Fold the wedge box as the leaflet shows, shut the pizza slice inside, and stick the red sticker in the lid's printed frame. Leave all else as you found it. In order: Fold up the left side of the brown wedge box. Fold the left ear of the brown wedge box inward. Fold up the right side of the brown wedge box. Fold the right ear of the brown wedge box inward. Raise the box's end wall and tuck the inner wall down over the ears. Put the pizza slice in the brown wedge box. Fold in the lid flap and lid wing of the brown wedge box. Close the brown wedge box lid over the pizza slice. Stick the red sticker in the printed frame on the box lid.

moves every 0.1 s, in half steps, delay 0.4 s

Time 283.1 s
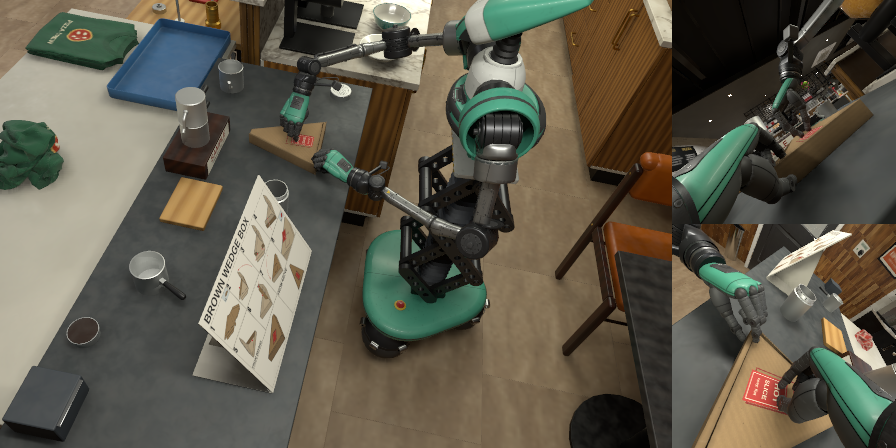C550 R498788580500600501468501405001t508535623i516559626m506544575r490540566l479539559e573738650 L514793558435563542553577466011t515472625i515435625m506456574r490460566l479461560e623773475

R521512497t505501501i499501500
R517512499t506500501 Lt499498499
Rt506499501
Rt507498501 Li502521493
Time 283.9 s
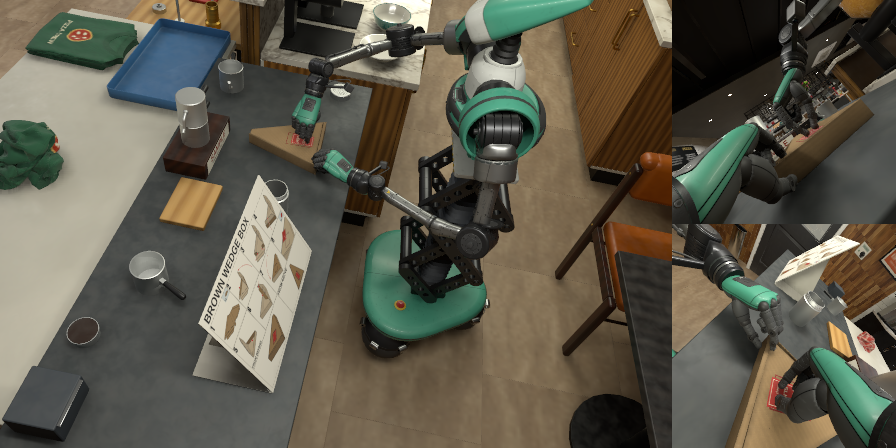C550 R506788579500600501468501405001t513536624i516560625m506544575r490540566l479539559e577739654 L514793557435563542554577466011t515472624i516435625m506456574r490460566l479461560e623773476

Rt504496501
Rt503496501
R504506501t502493501i499503500 L501510498t499501500i503519494
R506470508500504500500t502486501i499510500 L501488498t499508500i501512495
R507430517497512503500t501478500i499517499 L500462497t499516499i501505496
R506414532493524508500t498480499i499519499 L498440490498500496500t499522499i500494499
R511436545491532511500t497484499i500517500 L495432482495498493500t499519498i498484501
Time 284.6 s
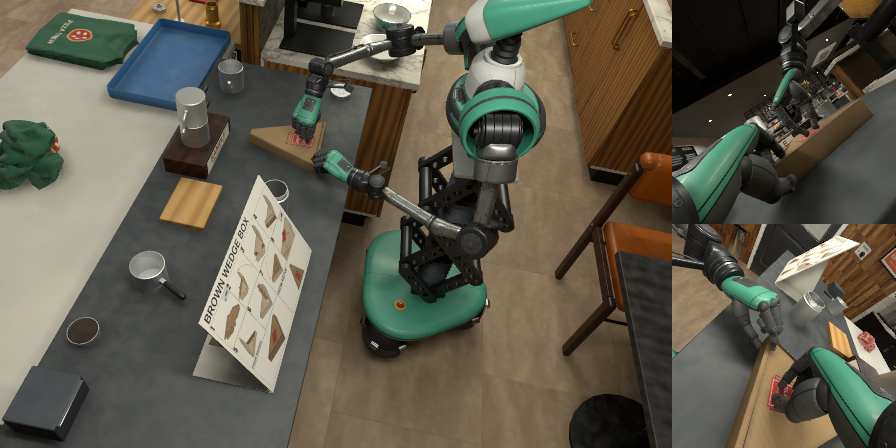C550 R506788579500600501468501405001t517535624i516559626m506544575r490540566l479539559e577739654 L514793558435563542554577466011t515471624i515435625m506456574r490460566l479461560e623773475

R515456553489536512500t497491500i500511501 L491438471492496488500t501509500i499477503
R515464553488538511500t498496500 L488444463490496484500t501500500i500482502
R513466552488538511500i500502500 L486448458489496482500t501496501i500488501
R513468552489538512500 L486448456489494482500
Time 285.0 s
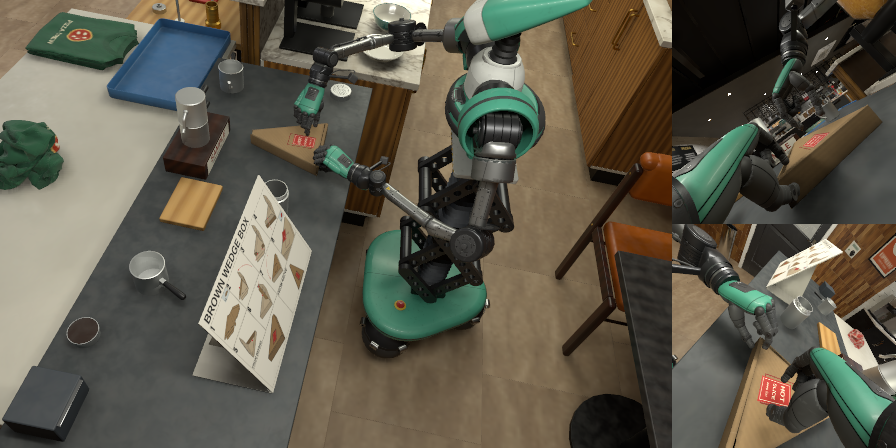C550 R508776584497600499458498409031t518514624i515577625m506544575r490540566l479539559e581736663 L514785556436565541555576466028t514489624i516437623m506456574r490460566l479461560e612764463

R513466552489538512500 L487450454489494479500t500498500
R515466550489538512500 L487450454489494479500t500499500
R515466550489538512500 L487450454489494479500
R515468550489538512500e552476535 L486450456490494481500
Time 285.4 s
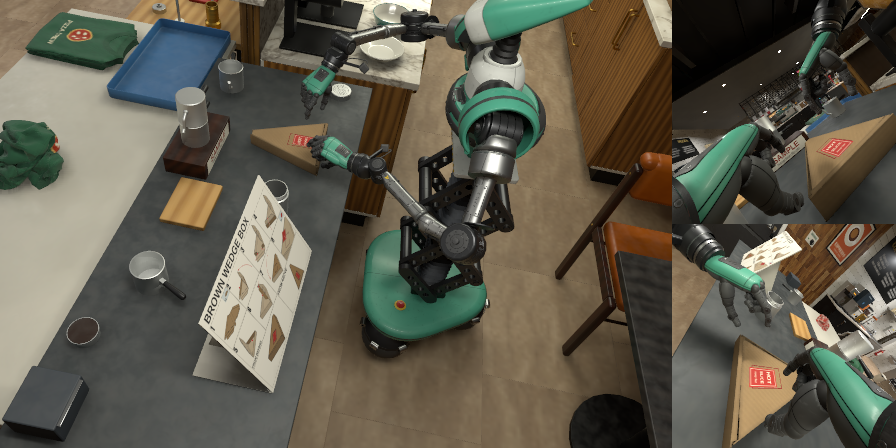C550 R510768594487599492436486424041t515508624i515585626m506544575r490540566l479539559e593734675 L512774549442574534564567463042t515493624i515415625m506456574r490460566l479461560e602747451

R513468552488538511500 L486448456490496481500
R515468550488538511500 L486450456490496481500
R515466550491538511500 L486450456490494481500
R513468546491534511500 L486454458490494481500
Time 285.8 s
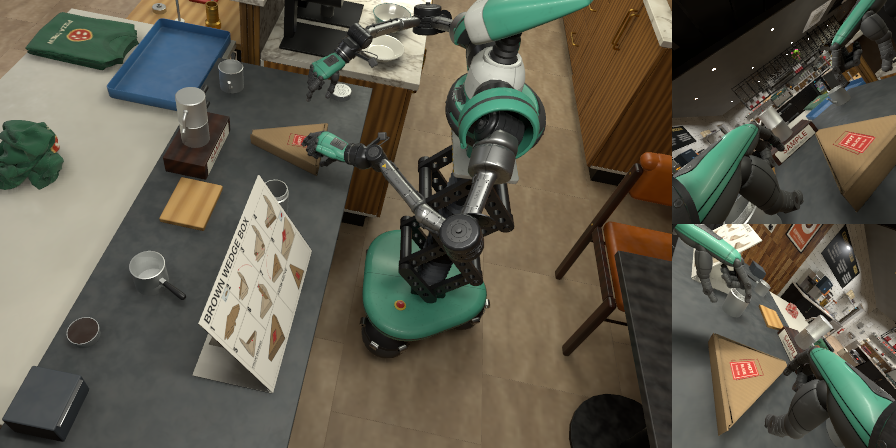C550 R512761604476597490420475445042t515508624i515585625m506544575r490540566l479539559e604731683 L510765539452584526574555461042t515492624i515415625m506456574r490460566l479461560e597732444

R508478531493522508500 L491468474
L496486489497500495500
hold
hold
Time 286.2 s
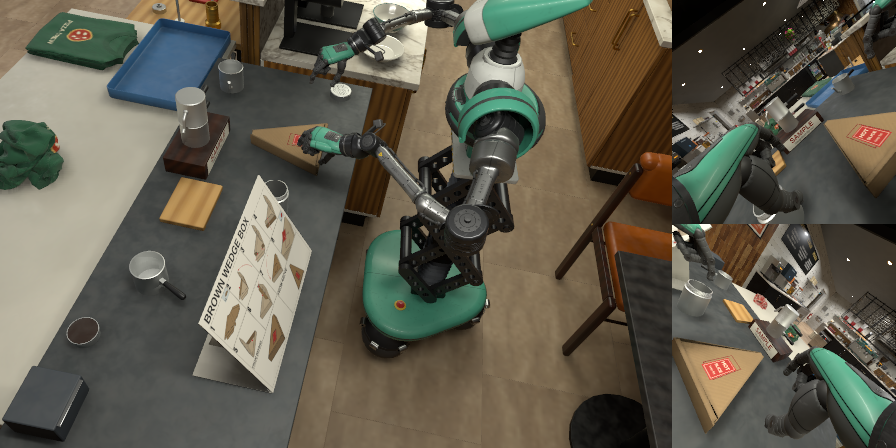C550 R515754614466594490411465470042t515508624i515586625m506544575r490540566l479539559e613726687 L507755530462591518582542461042t515492624i515415625m506456574r490460566l479461560e596723442

hold
hold
hold
hold
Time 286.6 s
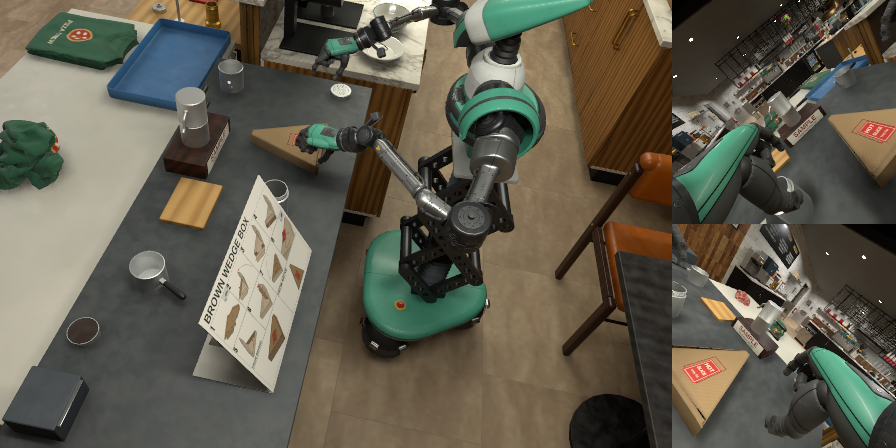C550 R515753617464593490410462476042t515508624i515586625m506544575r490540566l479539559e614726688 L506752527466593516584537460042t515492624i515415625m506456574r490460566l479461560e596722442

hold
hold
hold
hold
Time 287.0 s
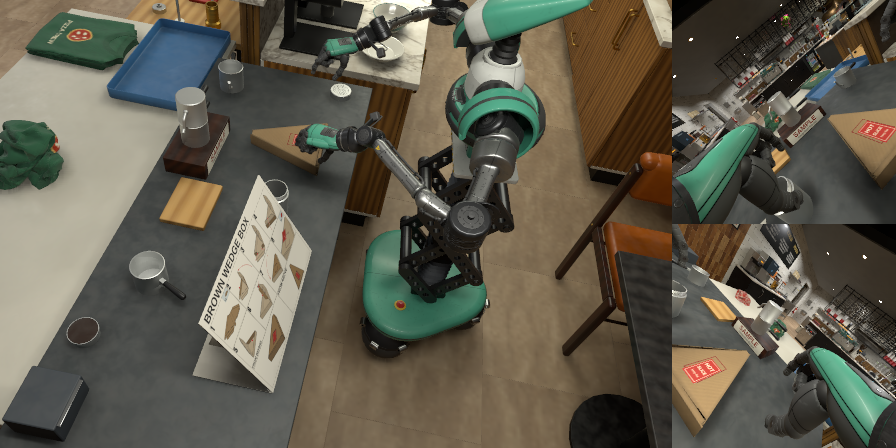C550 R515753617464593490410462476042t515508624i515586625m506544575r490540566l479539559e614726688 L507753527466593516584538460042t515492624i515415625m506456574r490460566l479461560e596722442

hold
hold
hold
hold
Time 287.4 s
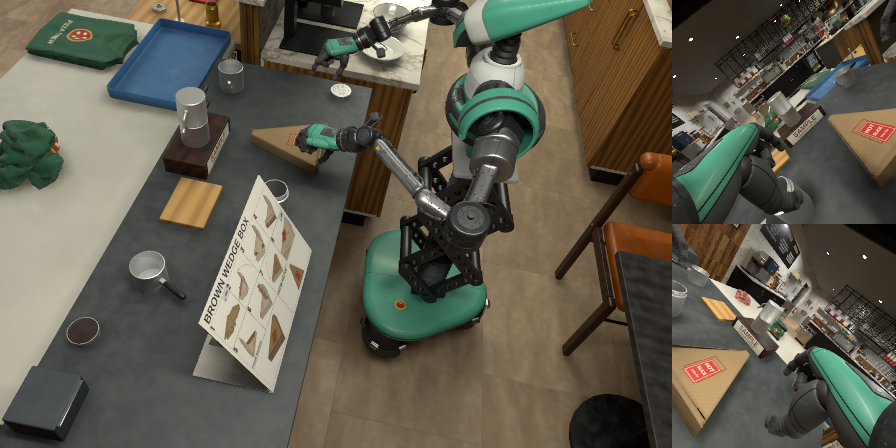C550 R515753617464593490410462476042t515508624i515586625m506544575r490540566l479539559e614726688 L506753527466593516584538460042t515492624i515415625m506456574r490460566l479461560e596722442

done
